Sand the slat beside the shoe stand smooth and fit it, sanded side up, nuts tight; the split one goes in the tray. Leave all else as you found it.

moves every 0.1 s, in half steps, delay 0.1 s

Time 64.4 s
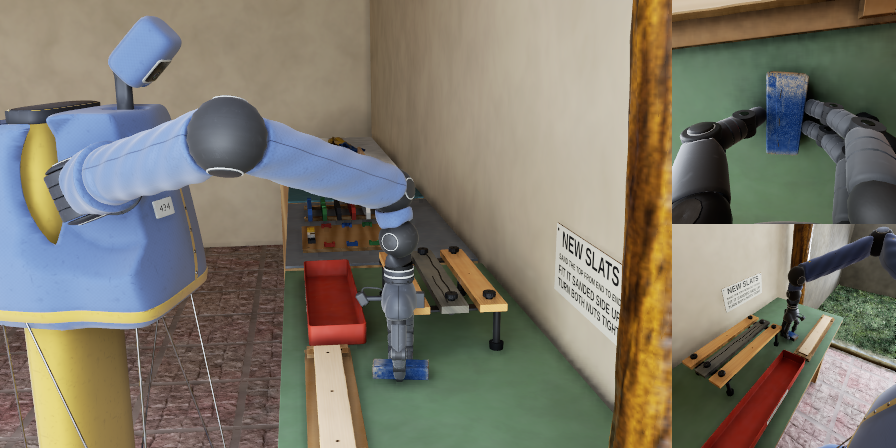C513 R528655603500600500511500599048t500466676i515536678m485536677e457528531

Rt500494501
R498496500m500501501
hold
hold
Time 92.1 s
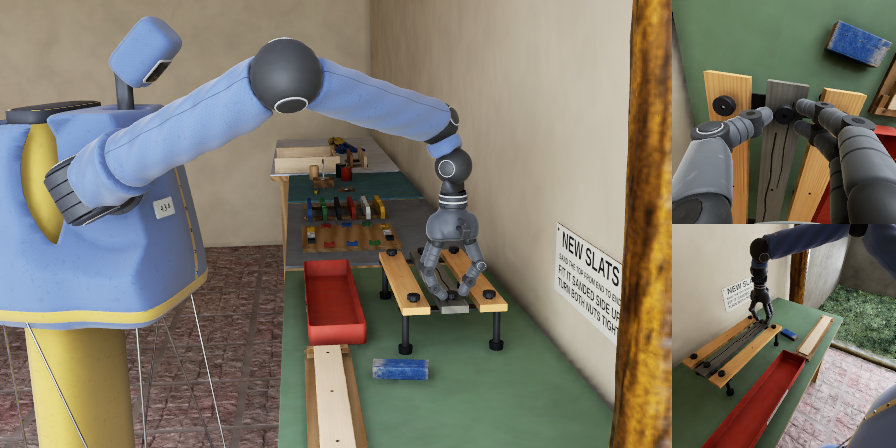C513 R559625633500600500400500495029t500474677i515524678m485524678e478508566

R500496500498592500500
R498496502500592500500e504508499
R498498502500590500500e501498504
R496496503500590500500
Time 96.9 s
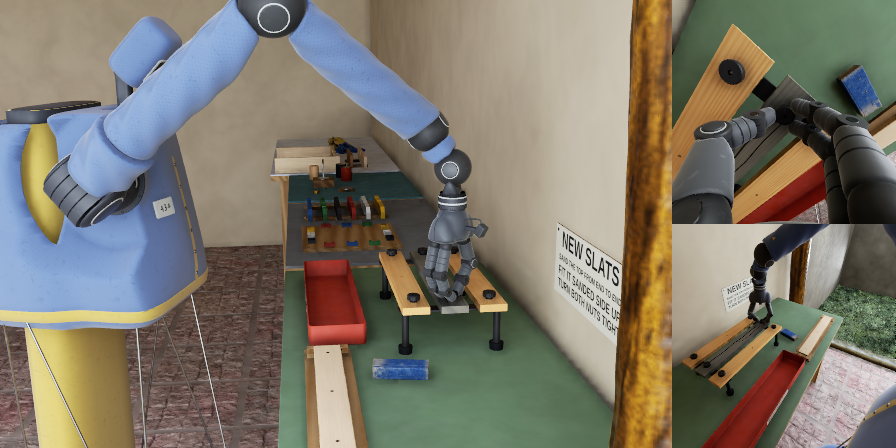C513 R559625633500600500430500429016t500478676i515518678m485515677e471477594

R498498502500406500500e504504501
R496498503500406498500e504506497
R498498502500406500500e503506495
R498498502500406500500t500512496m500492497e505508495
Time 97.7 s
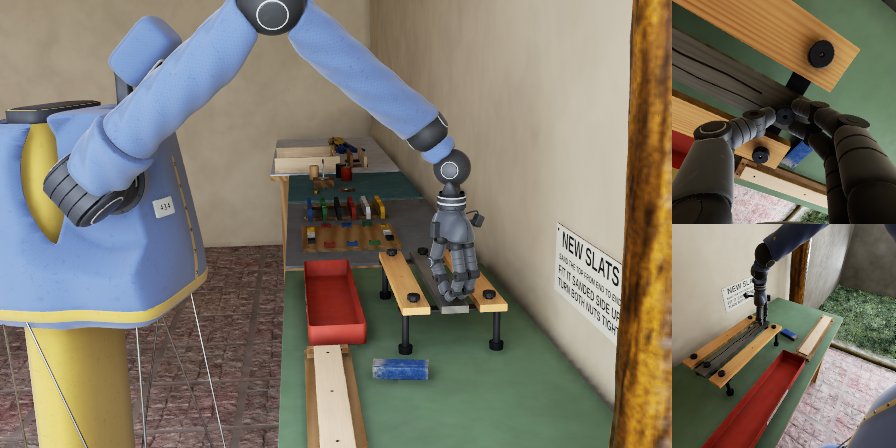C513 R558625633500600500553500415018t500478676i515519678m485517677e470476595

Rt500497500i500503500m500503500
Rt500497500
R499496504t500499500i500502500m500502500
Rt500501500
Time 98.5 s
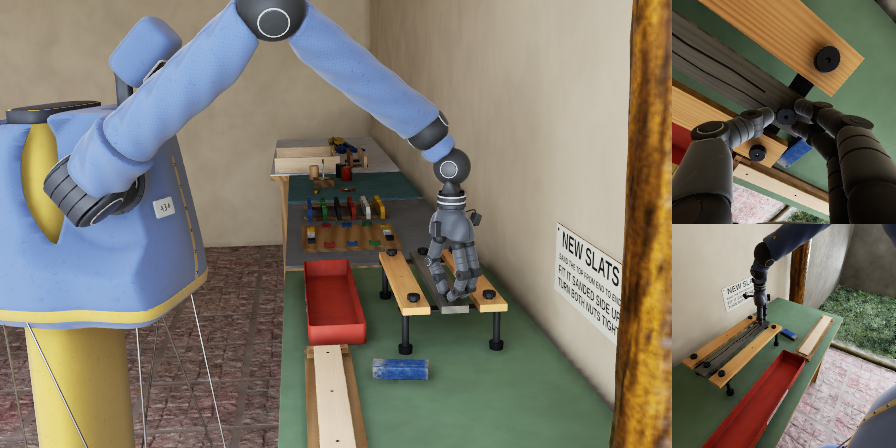C513 R558625634500600500550500413024t500475676i515523678m485521678e471479591

R500498498500596500500i500501500m500501500e529606407
R500498500498598500500i500502500m500503500
R499496504498598502500
R499496506498598502500
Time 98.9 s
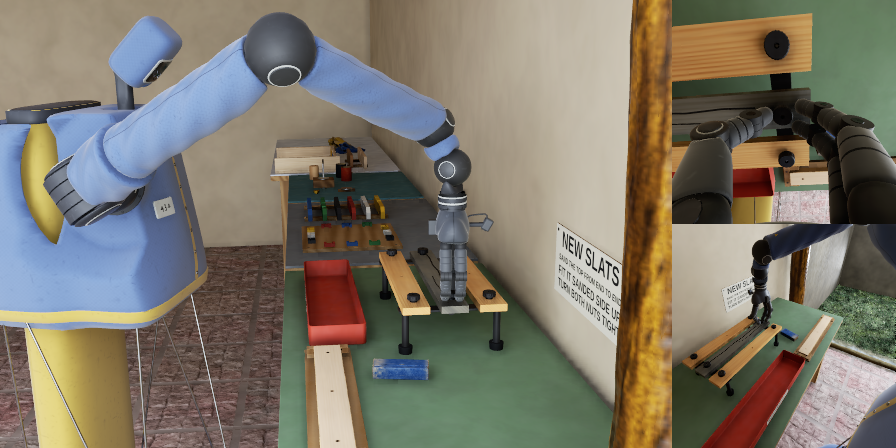C513 R558625633500600500483500401027t500474676i515524678m485522678e475496572

R498496502500598500500
R498498500500594500500
R500498500500594500500e507522493
R500500502498594502500
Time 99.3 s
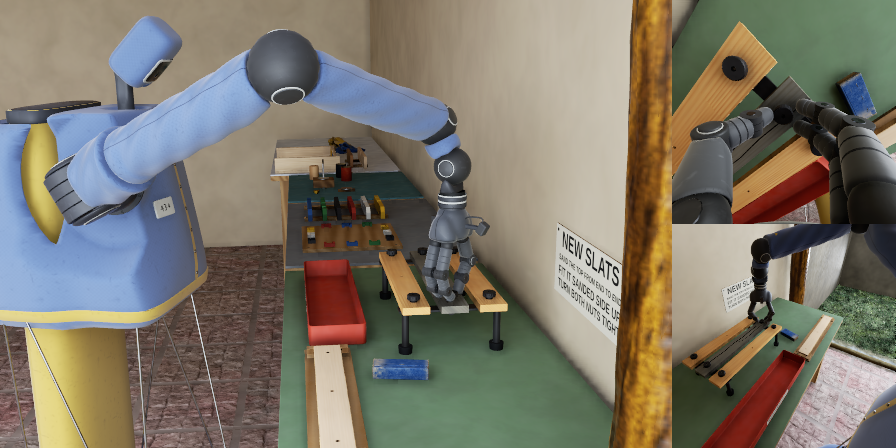C513 R558625633500600500424500435028t500474676i515524678m485524678e476504567

R499496504498594500500e510520497
R498496502500596500500
R498498500500598500500
R498500500500598502500e508534489
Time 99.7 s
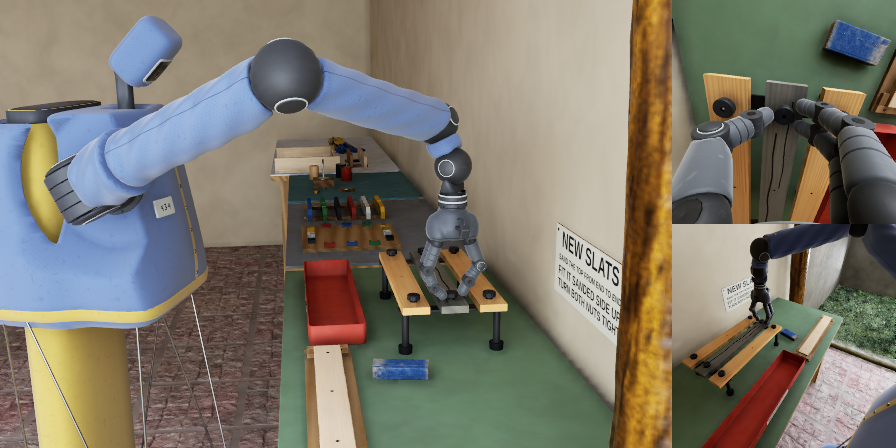C513 R559625633500600500400500498027t500475676i515525678m485524678e477507566

R498498502500598502500
R499496504498596500500t500499500
R499496504498596500500m500501500e509530491
R498498502500596500500
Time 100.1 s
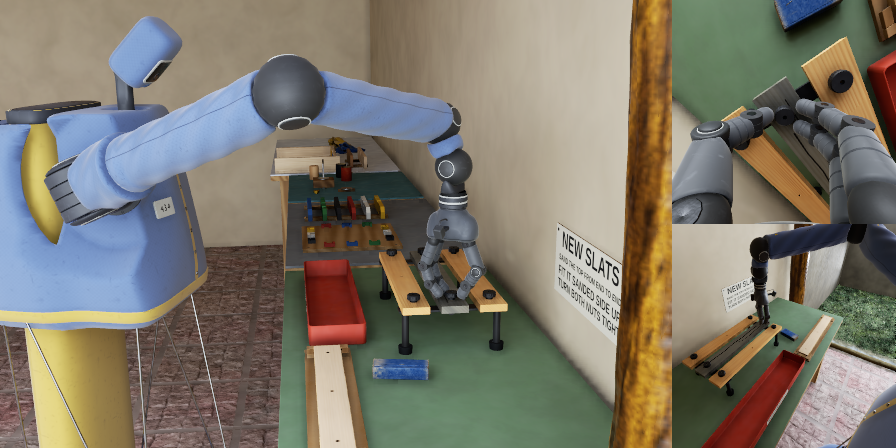C513 R558625633500600500422500563027t500475676i515525678m485524678e478514563

R498498500500594500500e503514495
R498498500500594502500e501494506
R498496502500596502500
R499496504500596500500e505518495
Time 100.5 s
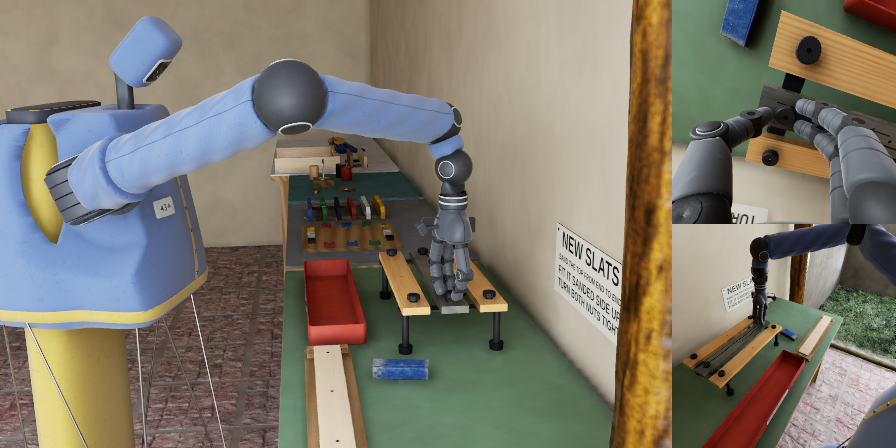C513 R558625632499600500479499598028t500474676i515525678m485525678e479515562

R498498502500594500500e502504500
R498498500500594500500e498494502
R496496503500594500500
R496496503500596500500e505524493
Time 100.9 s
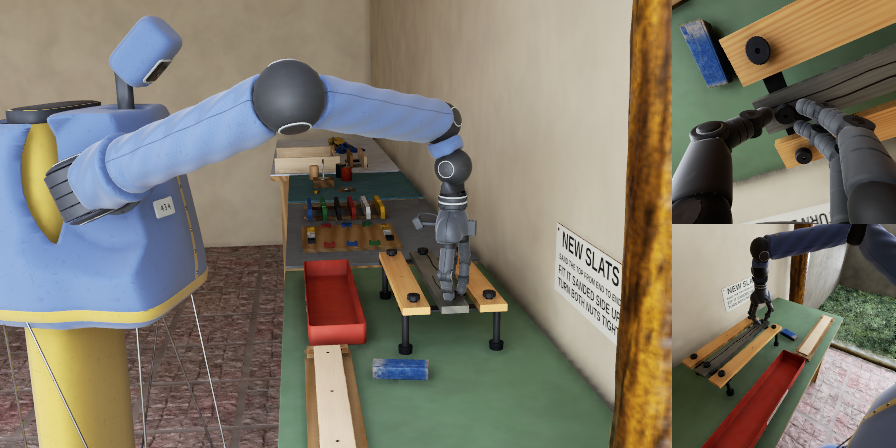C513 R558625632500600500546500589028t500474676i515525678m485525678e479515562

R498498502500594502500e504506501
R496500503500592502500t500504500i500495500m500496500e501492506
R497500505500594500500
R496500503500586500500
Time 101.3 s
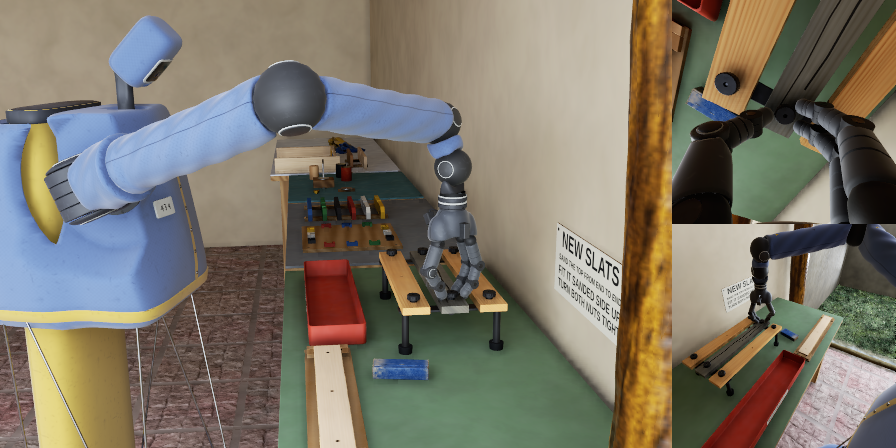C513 R558625633500600500591500541025t500476676i515523678m485523678e479516561

R498498500500550500500t500499500i500495500m500496500
R498498502500518500500i500499500m500496500
Ri500501500m500496500
Rm500496500
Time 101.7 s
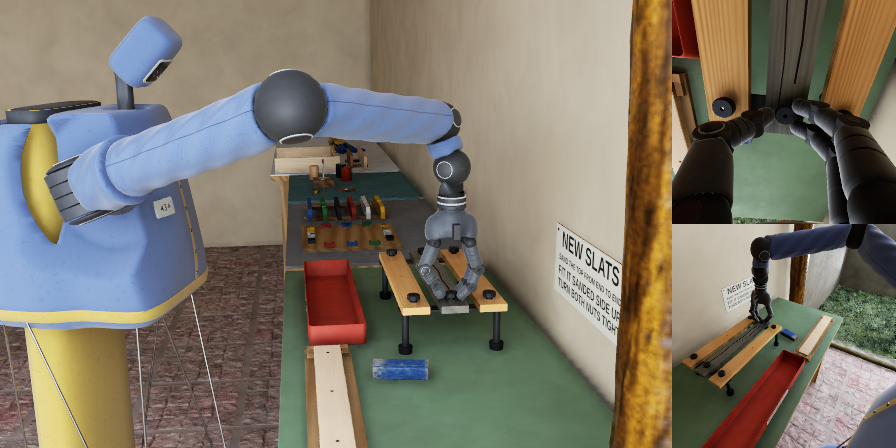C513 R558625633500600501599500510021t500476676i515520678m485519678e479519560

R498498500498498500500t500504499i500496499m500498499e501494506
R498498500500472500500t500509497i500491497m500494497e498474512
R498496502500434500500t500514495i500487496m500491496
R496494503500408500500e496472513
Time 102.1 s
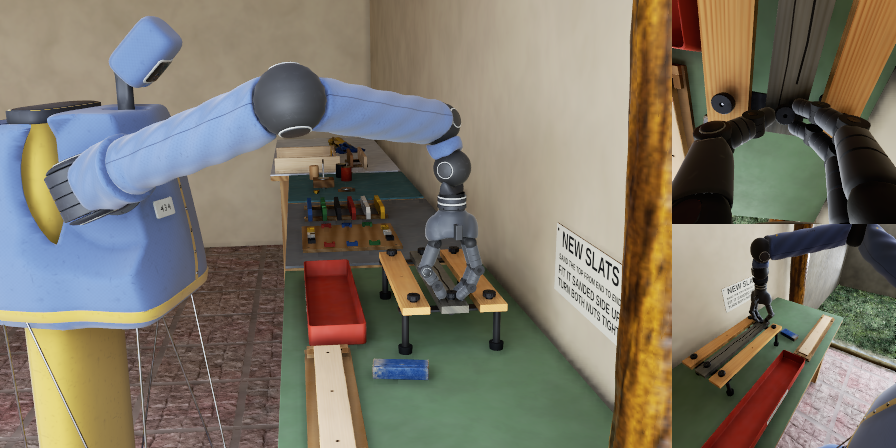C513 R558626632500600500597500523018t500478676i515520678m485517677e479517561

R498494502500402500500i500487496m500492497
R499494504500402500500e496474515
R499494504500402498500
R497492505500402498500
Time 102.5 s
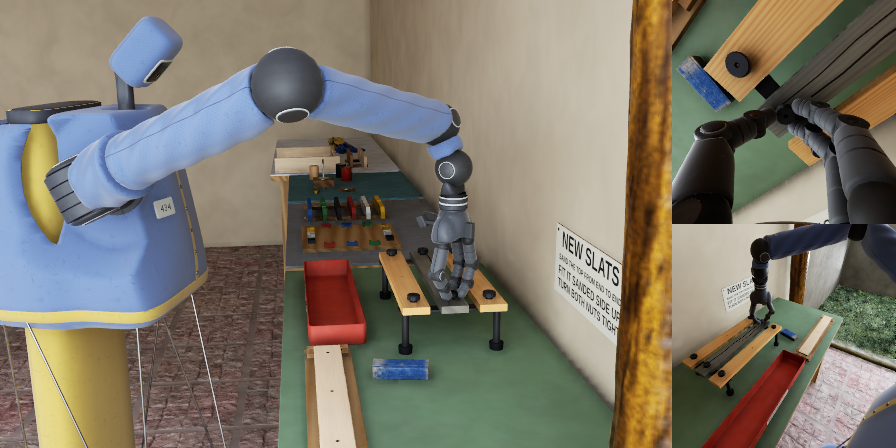C513 R558625632500600500560500580016t500479675i515519678m485516677e478511564

R497492505500402500500e497472519
R497494505500400500500e497468523
R497494505500402498500
R497494505500402498500
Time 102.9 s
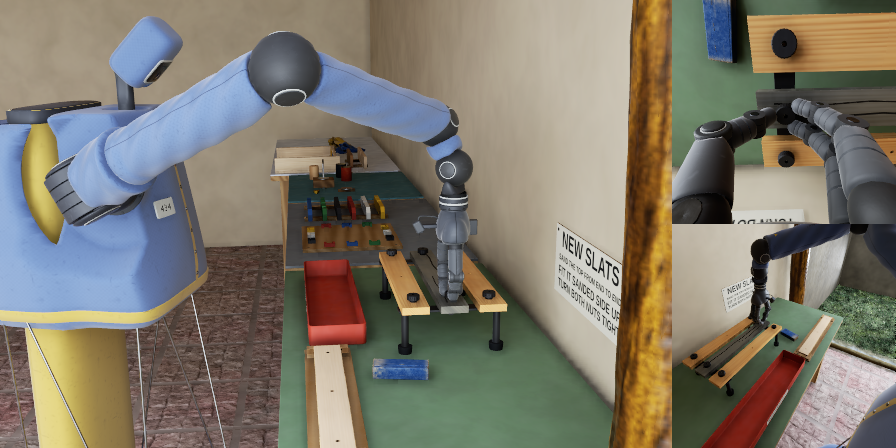C513 R559625633500600500495500600016t500479675i515519678m485516677e476504567

R496494503500402500500e497472525
R496494503500402500500
R496494503500402500500
R496494503500402498500e498470529
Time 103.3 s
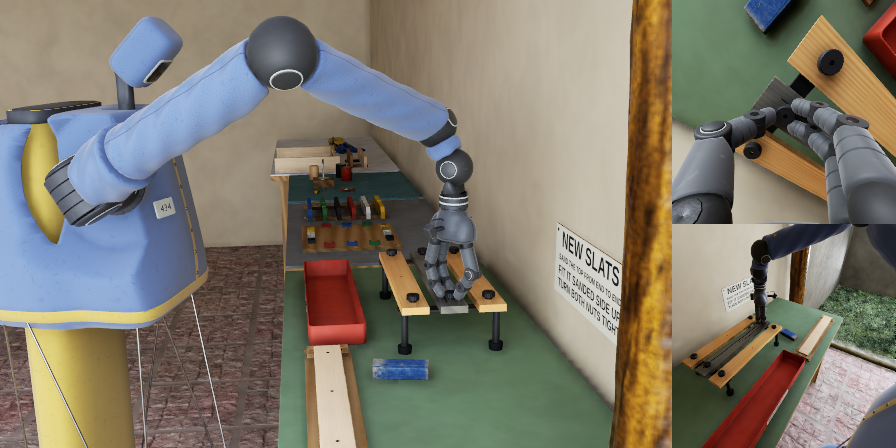C513 R559625633499600500432499573016t500479675i515519678m485516677e475498572

R496494503500402498500
R496494503500402498500
R496496503500402500500e496472531
R496496503500402500500
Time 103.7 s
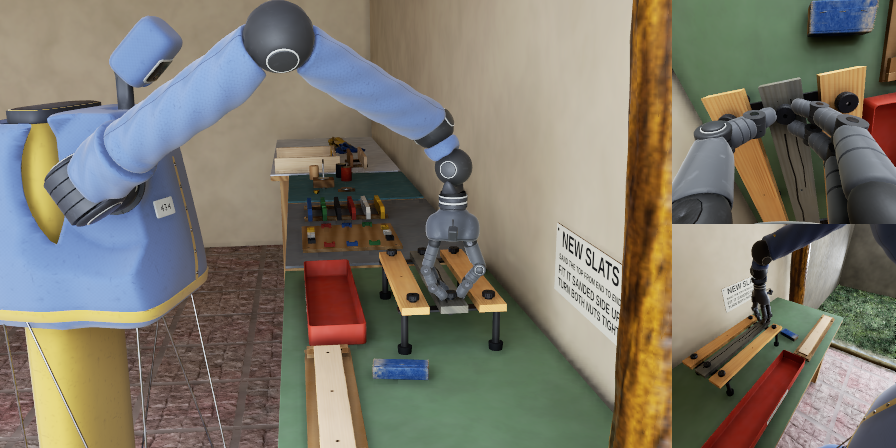C513 R559625633500600500401500512016t500479676i515518678m485516677e474491577

R498494502500402498500
R498496500500402498500e495470535
R498496500500402500500
R498496500500402500500
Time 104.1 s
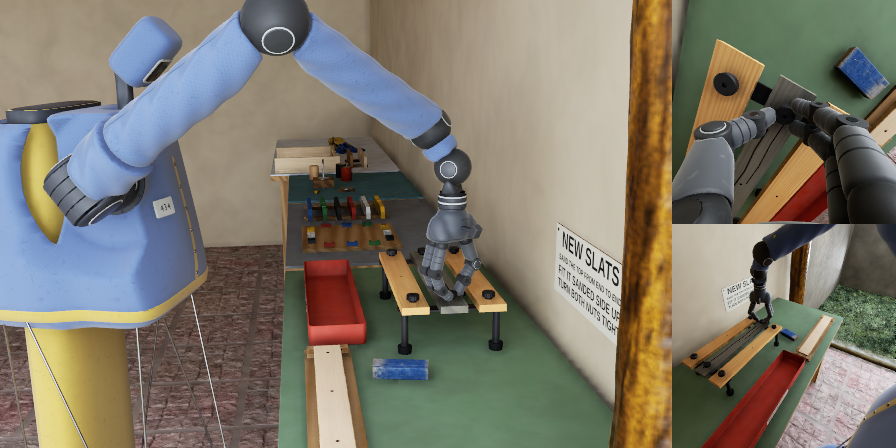C513 R558625633500600500416500445016t500478676i515518678m485516677e472484584

R498496500500402500500m500494498
R498496500502402498500e493474539
R498496502502402498500
R498494502500402498500e497486525
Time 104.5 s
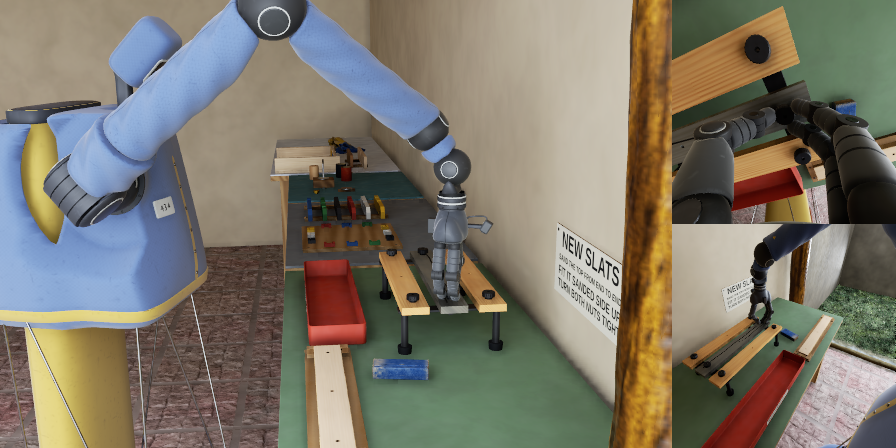C513 R558625633500600500471500404016t500478676i515518678m485515677e471478592

R498494502500402500500e503500508
R498496500500404500500e504504497
R498496500500404500500e504504497
R498494502500430500500
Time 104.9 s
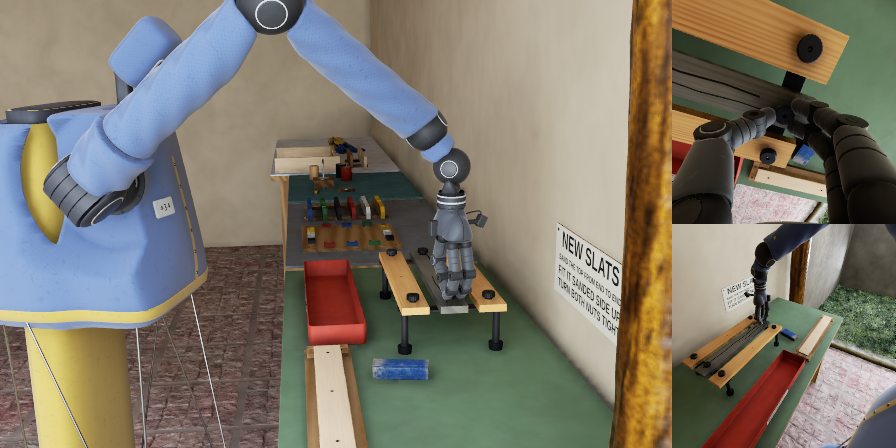C513 R558625633500600500540500408016t500479675i515518678m485515677e470475595

R498496502500468500500
hold
hold
R498490502e504512485
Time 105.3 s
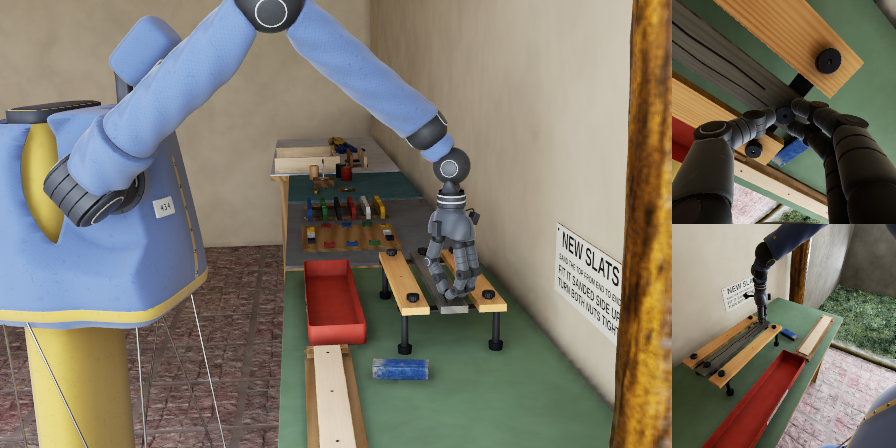C513 R558625633500600500560500420016t500479675i515518678m485515677e469475596

R499484504e503514477
R498478502e501510478
R497476505500504500500e499510480
R488478512500518500500e503522461
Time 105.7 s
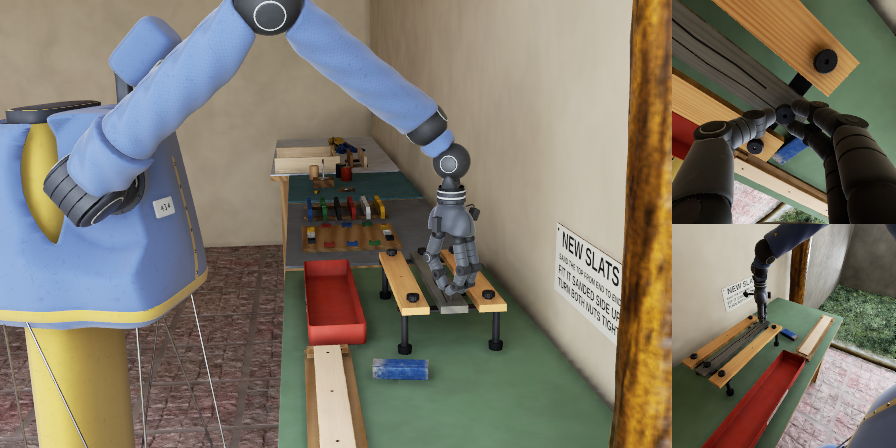C513 R558622633500600500559500419016t500479675i515518678m485515677e469476592

R475482522500538500500e507542438
R464488529500556500500e515564421
R458496532500568500500t500512496i500487495m500495499e516566429
R455498537500576502500e512548456
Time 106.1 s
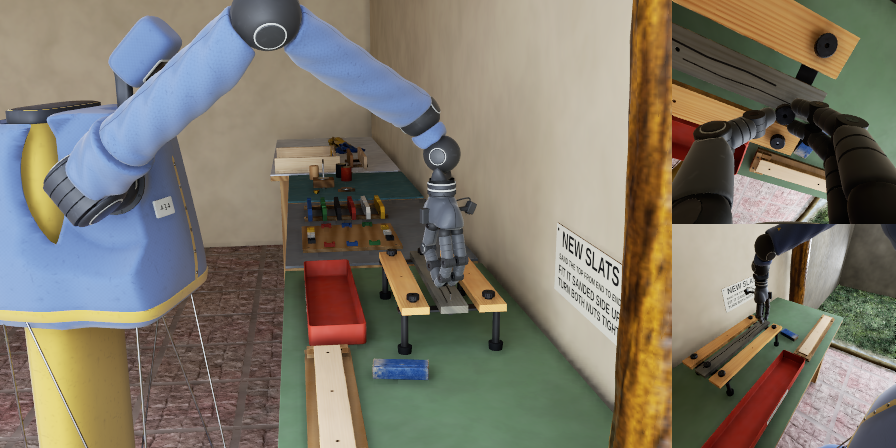C513 R552619637501600500532500405016t500479675i515518678m485515677e469482580

R453496539498576502500e509530477
R451496541498576502500e508522485
R453498539500574500500e508522485
R458504534500570500500e508522487
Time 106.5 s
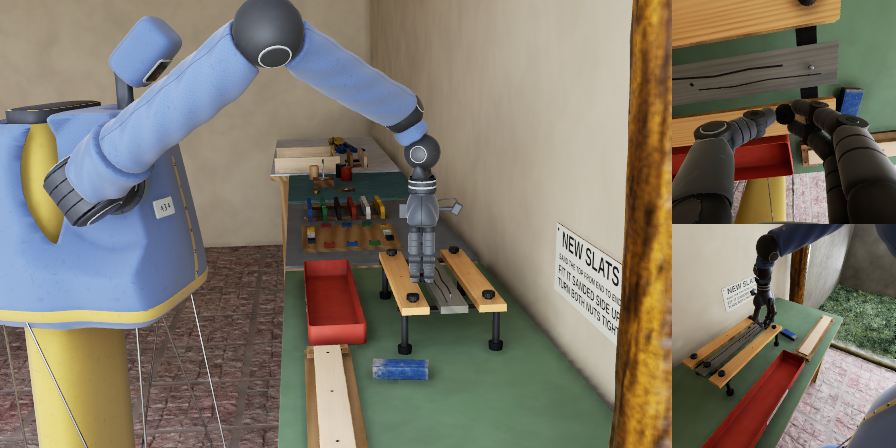C513 R543619645501600500478500402016t500479676i515518678m485516677e470489573

R463508527500562502500e511524490
R477516520500540502500
R490524512
R497526505
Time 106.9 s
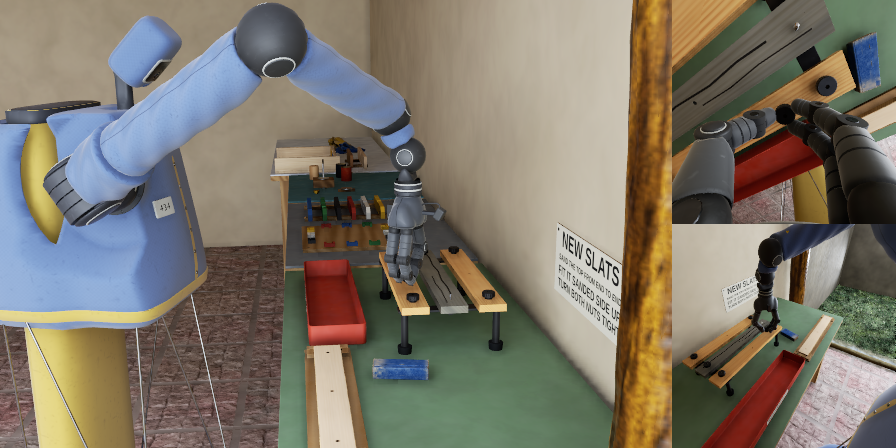C513 R537622649500600500445500417016t500479676i515518678m485516677e472493571

R498524502500500500500t500509496i500490496m500496498
Rt500503499i500497499m500499500
Rt500499500i500501500m500501500
R498496502t500498500i500502500m500502500
